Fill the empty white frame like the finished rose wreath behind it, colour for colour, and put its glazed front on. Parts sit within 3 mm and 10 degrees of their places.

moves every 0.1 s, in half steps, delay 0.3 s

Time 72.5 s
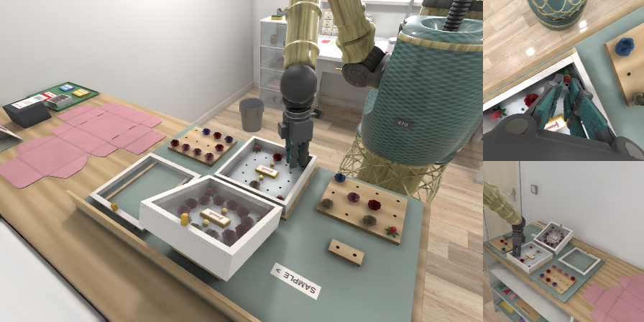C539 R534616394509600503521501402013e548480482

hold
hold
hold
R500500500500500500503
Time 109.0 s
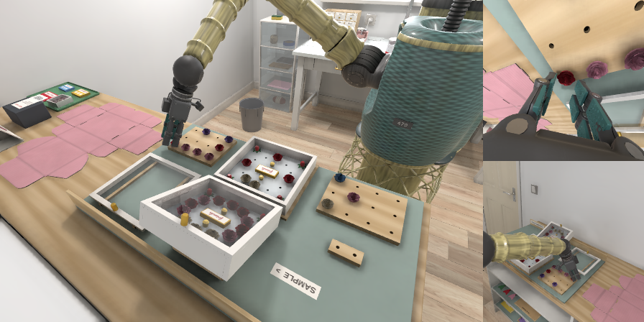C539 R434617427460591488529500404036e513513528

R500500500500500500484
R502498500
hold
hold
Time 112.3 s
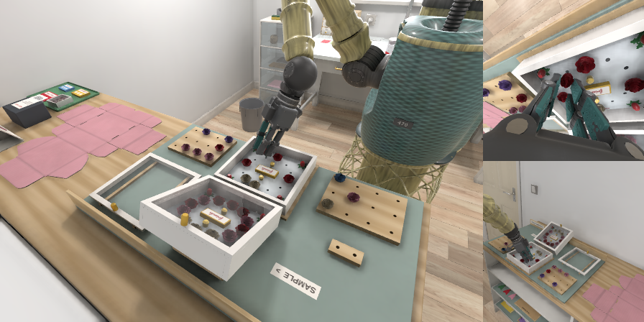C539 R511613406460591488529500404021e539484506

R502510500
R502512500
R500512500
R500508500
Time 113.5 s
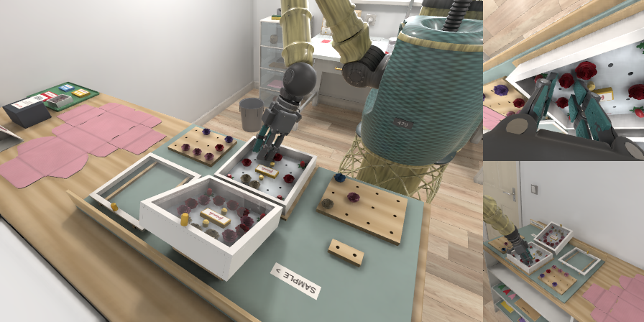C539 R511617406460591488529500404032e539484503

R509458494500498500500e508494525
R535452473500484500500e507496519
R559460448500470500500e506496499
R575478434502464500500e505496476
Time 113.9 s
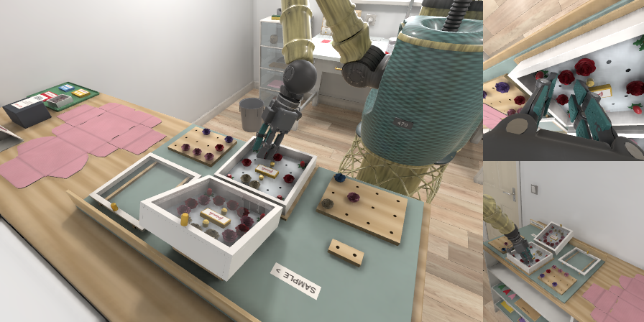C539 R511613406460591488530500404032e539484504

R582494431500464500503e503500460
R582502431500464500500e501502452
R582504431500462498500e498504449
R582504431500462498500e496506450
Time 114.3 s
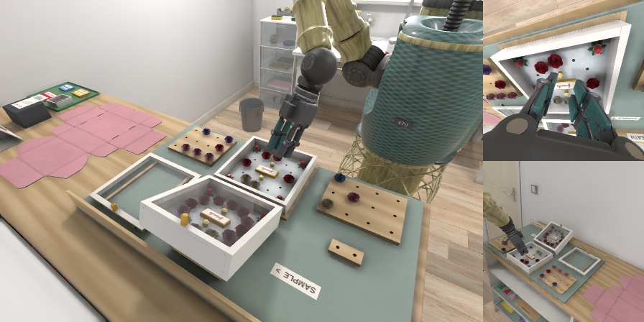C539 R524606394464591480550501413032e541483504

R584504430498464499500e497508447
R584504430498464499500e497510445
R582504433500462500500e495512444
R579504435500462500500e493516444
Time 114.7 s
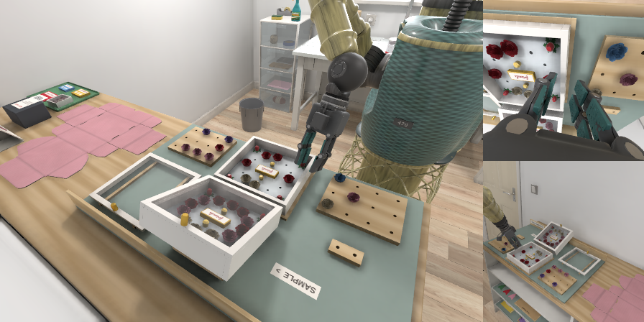C539 R542607379471591471571501430035e541483492

R572508439500464498500e492518449
R551514457498478499500e497514455
R529518476498492499500e504506466
R514514490
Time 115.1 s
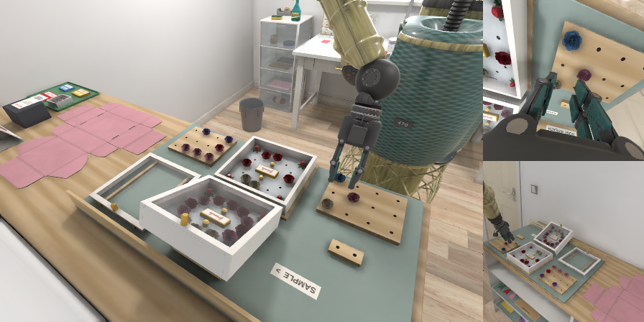C539 R559608364479591464588501452035e541485480

hold
hold
hold
hold
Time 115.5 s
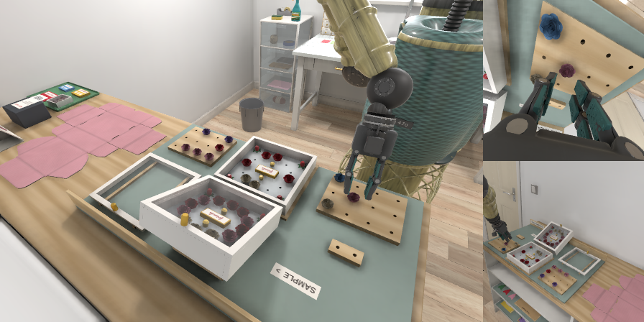C539 R565611359482591462591500458035e542486472

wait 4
R500500500
R498500500
hold
hold
hold
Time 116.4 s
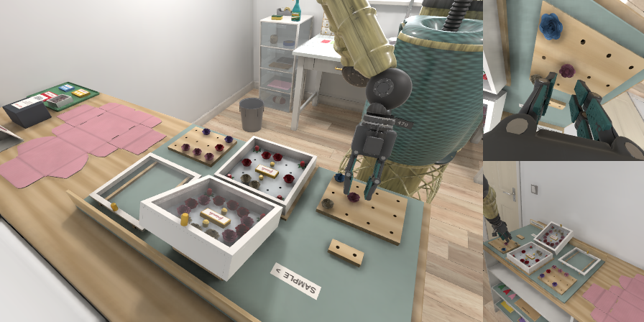C539 R565611359483591462591500458035e541487472

R502518500
R500534500
R500532500
R500520500
R500510502
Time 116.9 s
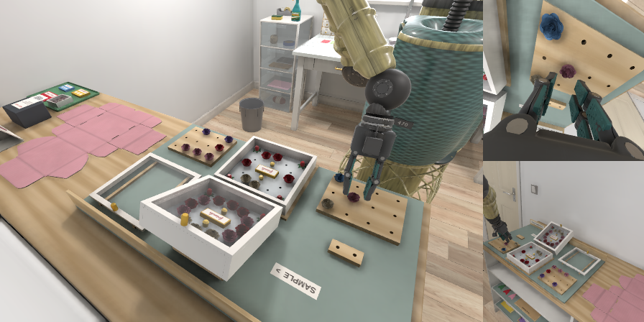C539 R564612360483591462591500458035e542487471

hold
hold
R502500500500500500485
hold
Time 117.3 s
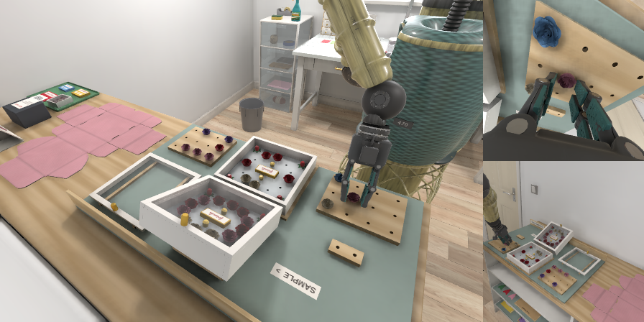C539 R564617360483591462591500458035e543487468

hold
hold
R500496500
R500480500e491502515
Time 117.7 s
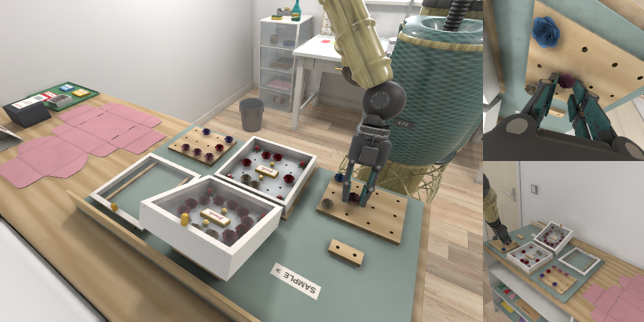C539 R564618360483591462591500458027e543487467

R497462503e487500530
R479446515500500500497e481498556
R460438528e472500579
R441450543e462510590
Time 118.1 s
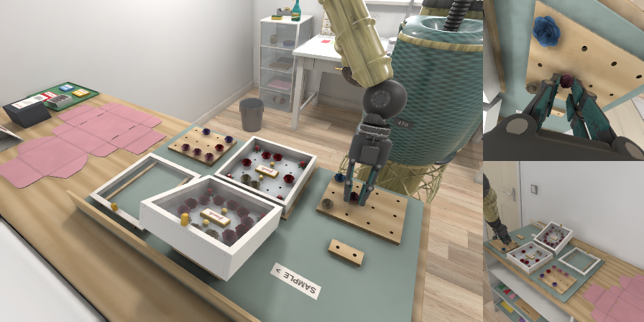C539 R565616360483591462591500458022e542487469

R430472550e458518589
R425488553e457524585
R423498556e460526580
R425506555e463530575
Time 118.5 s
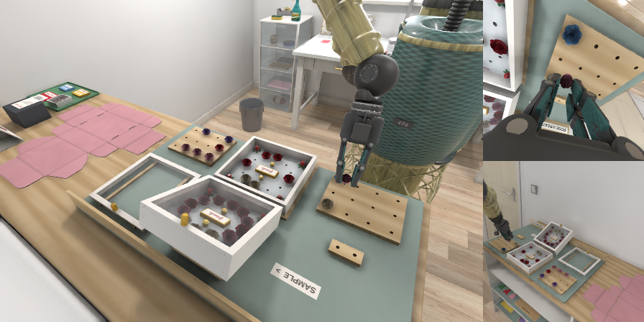C539 R556604366483591462591500458022e536488485

R428516552e465534568
R437530544e469532551
R449542537e475528531
R470540522e484518510
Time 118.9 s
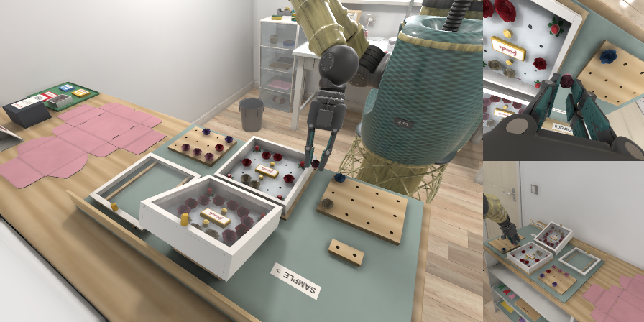C539 R540603378483591462591499458022e527494503

R490530509e493508496
R499516502e500502490
Re501500494
hold
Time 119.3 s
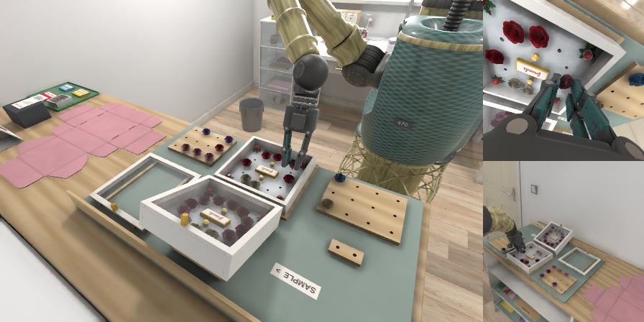C539 R529611386483591462591499458021e521500512

hold
hold
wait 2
R502502500
R501506498
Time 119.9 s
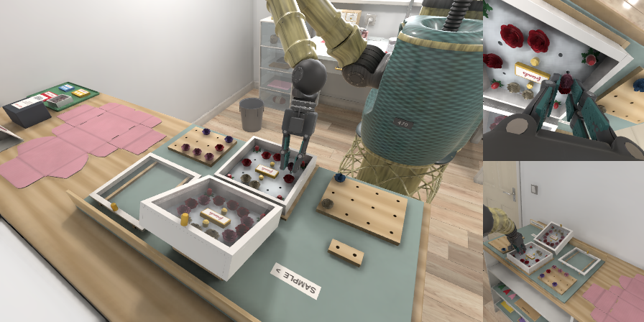C539 R528613386483591462591500458021e521500511

R501510498
R500510500
R500512500
R500512500
hold
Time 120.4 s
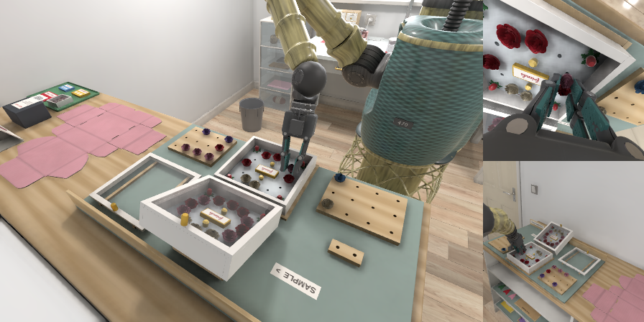C539 R529615386483591462591500458022e521500510

hold
hold
R502500500500500500510
hold
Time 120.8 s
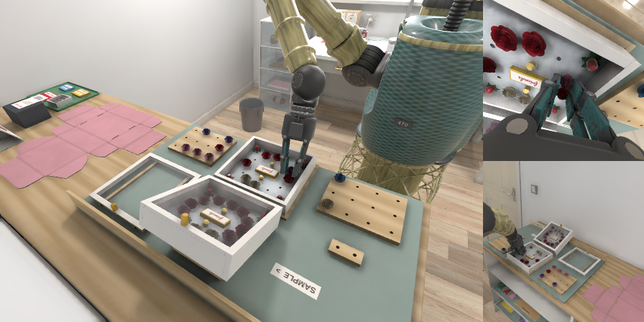C539 R529617386483591462591500458021e520501508

hold
hold
R498490500
R498470500e504498517
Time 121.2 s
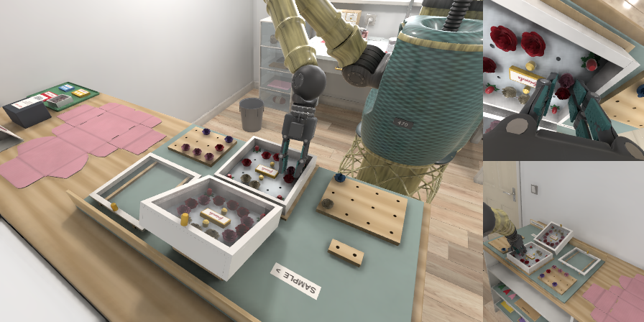C539 R529617386483591462591500458032e520501508

R481456507500494500500e492514543
R450454516500480500500e470542573
R424468525500470500500e455568585
R412484528500468500500e452582580
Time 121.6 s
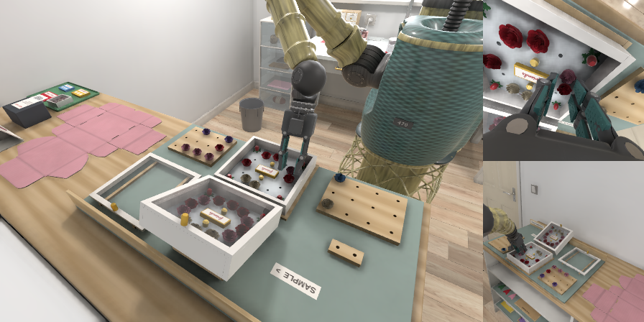C539 R528612386483591462591500459032e521500510

R410498526500468500504e455586569
R410502526500468502500e460582557
R410502526500470502500e467576549
R410504528500470500500
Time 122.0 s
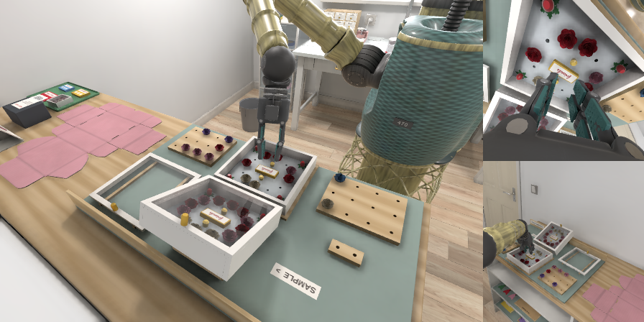C539 R511607392492591459598499479032e513513527

R410504528500468500500
R408502529500468502500
R412504528500468502500
R420504526500468502500e483544506
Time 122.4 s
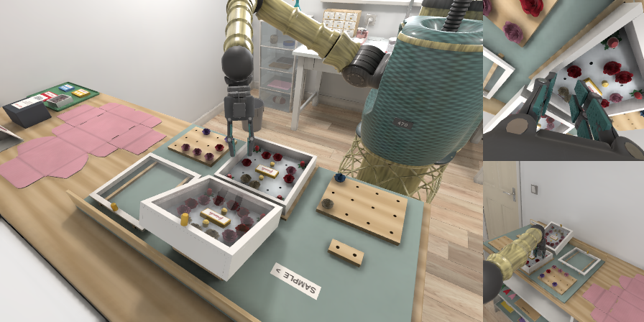C539 R491608398502591459600499503036e505531538

R437510520500476502500
R460516512
R483514504
R496504501
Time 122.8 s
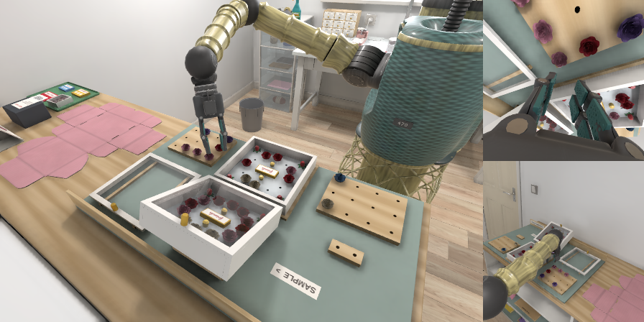C539 R473609405512591460596499527036e501541542

R500500500500500500500
hold
hold
hold
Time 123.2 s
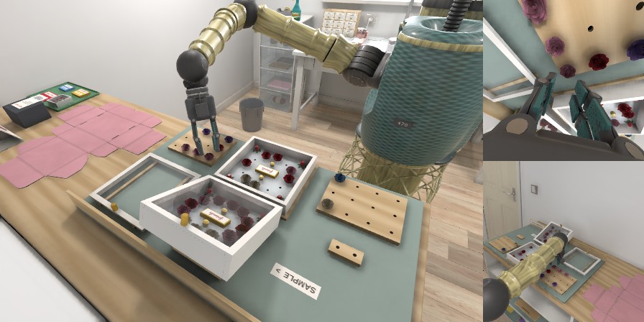C539 R469611406513591460596499529036e500544541

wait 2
R502516500
R502532500
R502532500
R502520500
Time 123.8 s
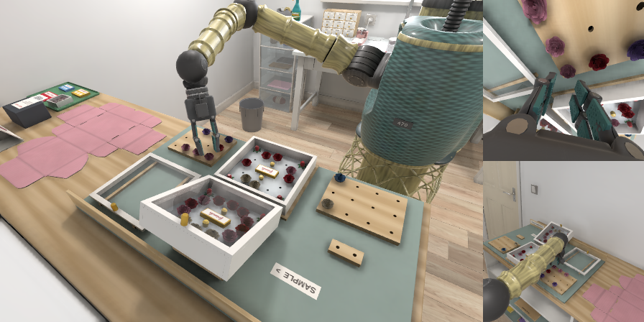C539 R469611406513591460596499529036e500544541

R502508500
hold
hold
R502500500500500502484
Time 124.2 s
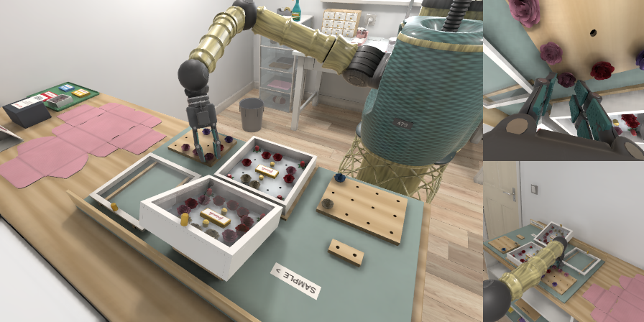C539 R469617406513591461596499529036e499545541

hold
R502498500
hold
R500490500
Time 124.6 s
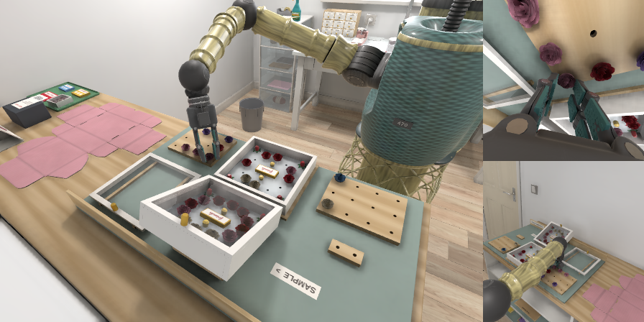C539 R469618406512591461596500529028e499545541

R502472500
R513454493
R530440480e506478492
R551446465
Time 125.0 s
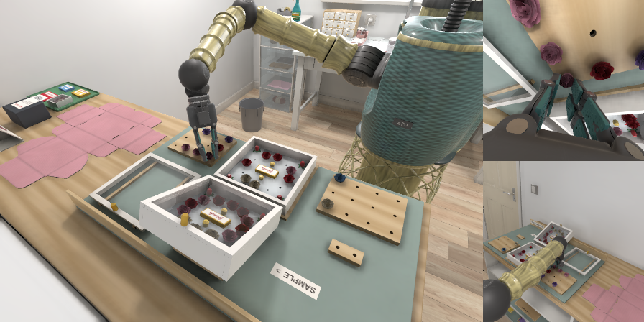C539 R469616406512591461596500529023e499545541

R567462455
R575482451
R576498450e501474463
R569516454
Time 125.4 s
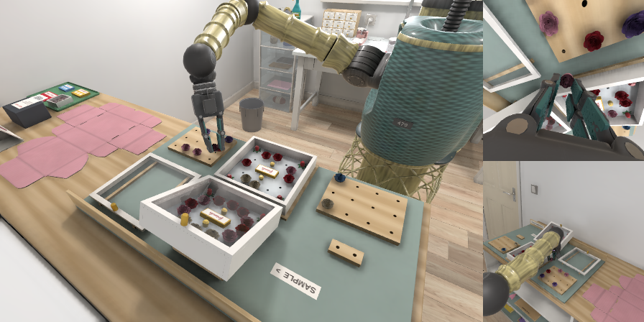C539 R477605400512591461596500529022e501540539

R556536462
R537544476
R518536489
R505522497
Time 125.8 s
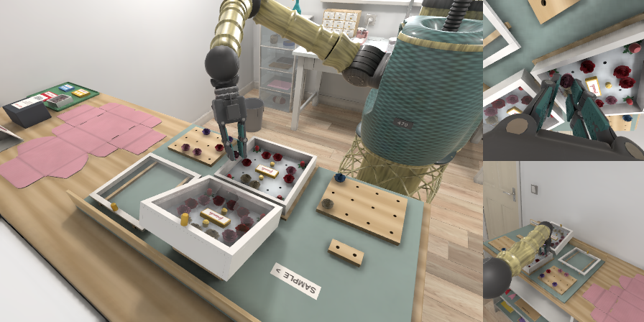C539 R492606390512591461596500529021e501533531

R502510500
hold
R500498500
hold
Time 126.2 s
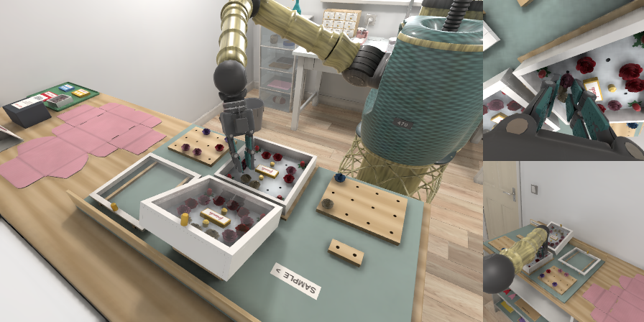C539 R496613388512591461596500529021e501533527

hold
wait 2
R502502500
R502506500
R502508500
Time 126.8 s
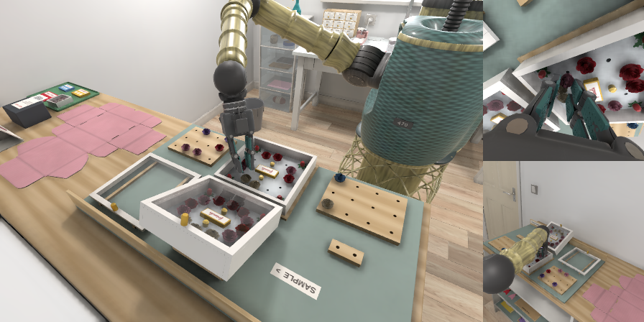C539 R496613388512591461596500529021e501533527

R500510500
R500512500
R502512500
R502508500
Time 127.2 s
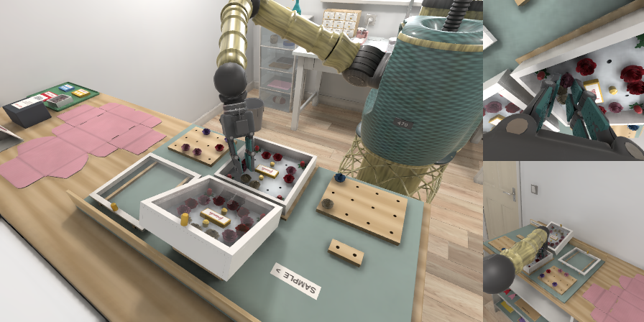C539 R496615388512591461596500529021e501533527

hold
hold
R500500500500500498510
hold
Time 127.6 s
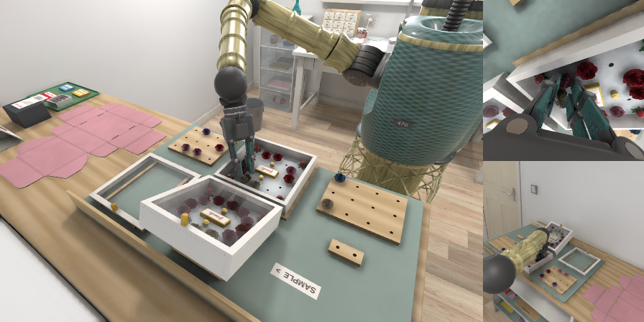C539 R496617388512591461596500529021e500534526

hold
R501498498
R502494500
R500476502
R496456507e506496515
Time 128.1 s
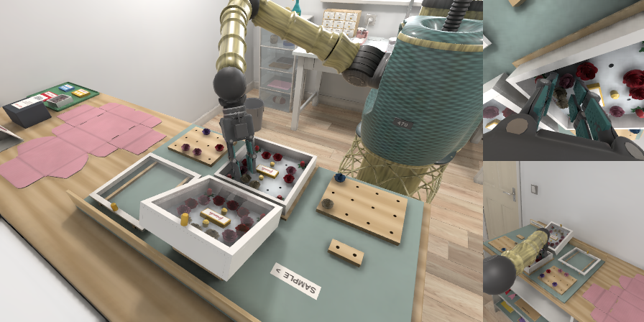C539 R495617388513591461596499529031e500534526

R479448532500506502500e508502543
R459454561500512502500
R446474581500514500500
R441496586500516500504
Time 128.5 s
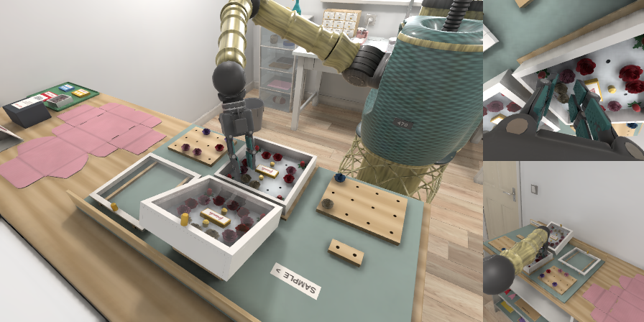C539 R495612388513591460596499529031e501534528

R442512582500516500500e507550581
R449516576500514500500e507552572
R464520556502508500500e506538548
R480522529e502524524
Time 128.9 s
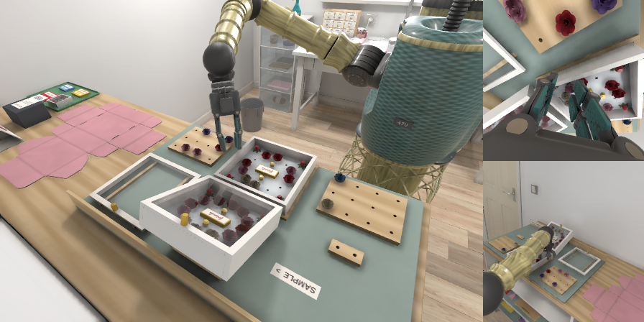C539 R484606404508591459598500519033e504538545

R494516510
hold
R502498500
hold
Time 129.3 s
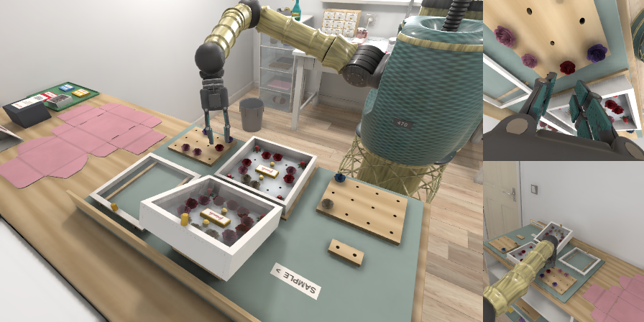C539 R476610417506591458599499513035e504547556

hold
hold
hold
hold
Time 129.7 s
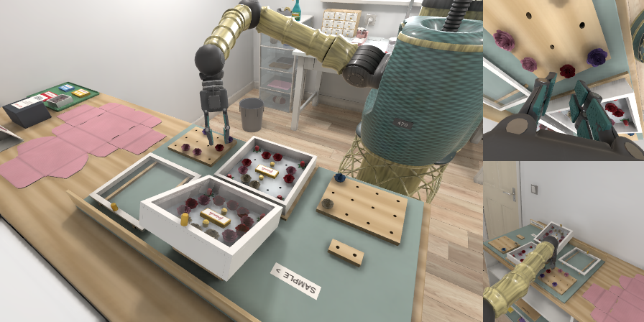C539 R476611417506591459599499513035e505548556

R502516500
R502532500
R500532500
R500520500
R502510500
hold
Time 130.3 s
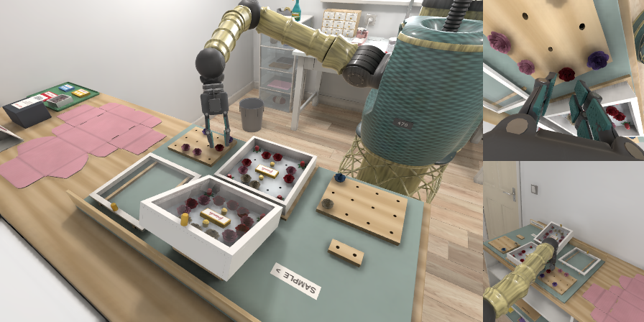C539 R476614417506591459599499513035e504548556

hold
R502500500500500500484
hold
hold
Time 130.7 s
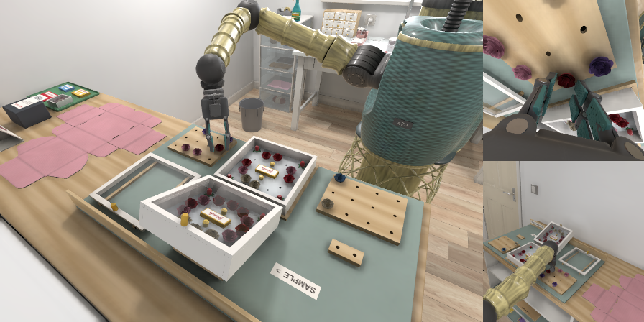C539 R476618417506591459599499513035e504549556

hold
R500494500
R500474500
R507452496
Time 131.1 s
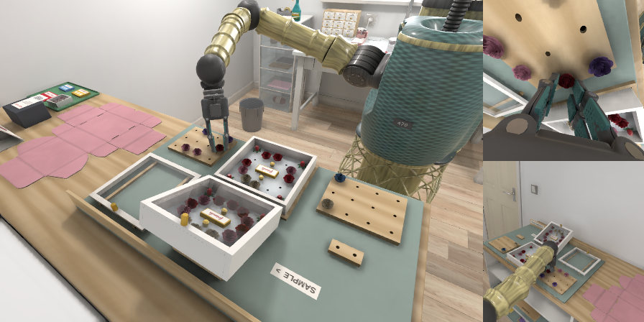C539 R476618417506591459599499513026e504549556

R535442485e505478497
R565444472e505470488
R588464462e505464480
R599486459
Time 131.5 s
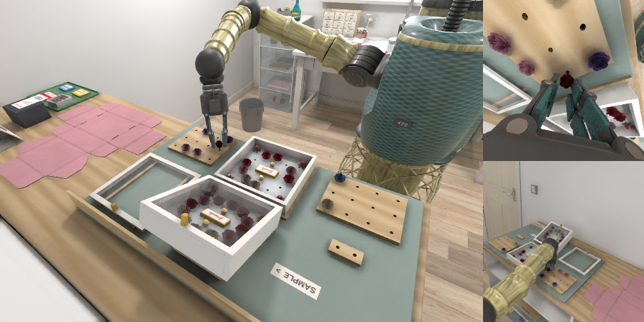C539 R476612417506591459599499513022e505547556

R601498457
R603500456
R603500456e506452455
R601504459e506454449
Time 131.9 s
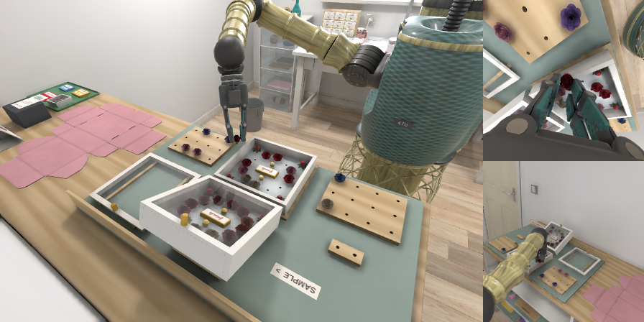C539 R494605410505591459599500513022e506540552

R595518460e505456445
R584532465e504462441
R556538476e500480457
R526536488e496496474
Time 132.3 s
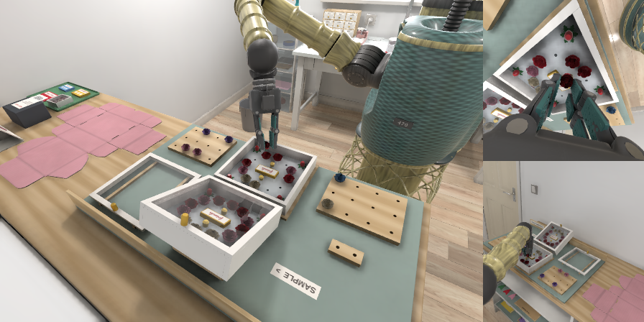C539 R515605400505591459599500512021e507528541

R507522496e496504491
hold
hold
hold
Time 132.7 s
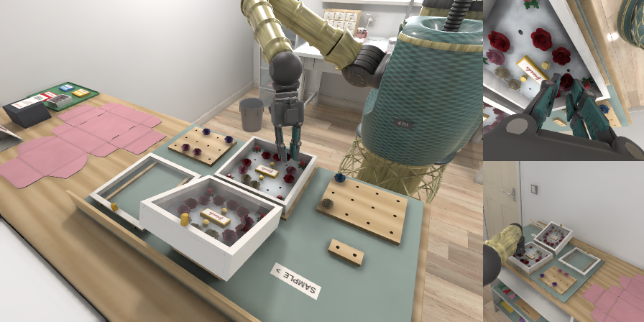C539 R528612395505591459599500513021e508523531

hold
hold
hold
R502502500
R500506500
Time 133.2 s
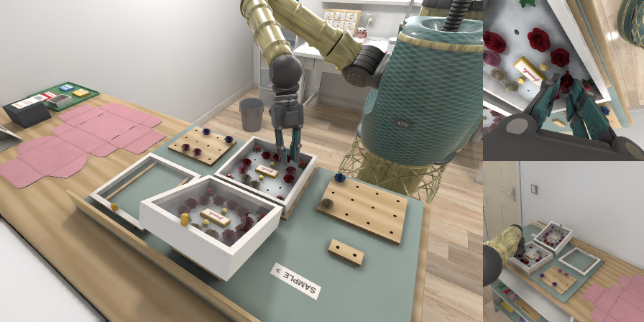C539 R528613395506591459599500513021e507523531

R500510500
R502510500
R502512500
R500512500
R500508500
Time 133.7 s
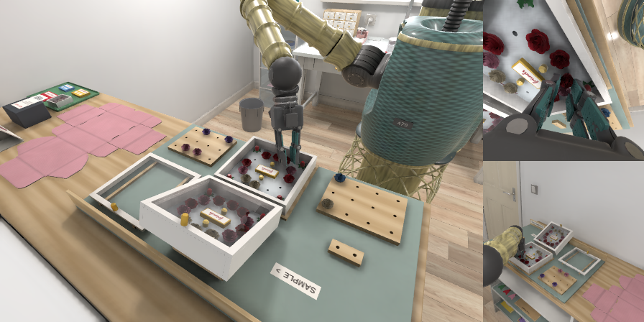C539 R528615395506591459599500513021e507523531

hold
hold
R502500500500500500510
hold
